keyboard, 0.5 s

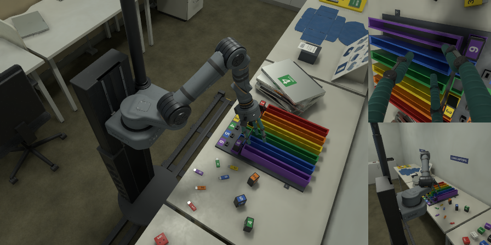R 357 1067 723, 36 88 -31, -90 24 -37, 69. Base. Camera 1192, 0 79 61, 100 0 0

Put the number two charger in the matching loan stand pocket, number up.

> a20 f13 s117 e6
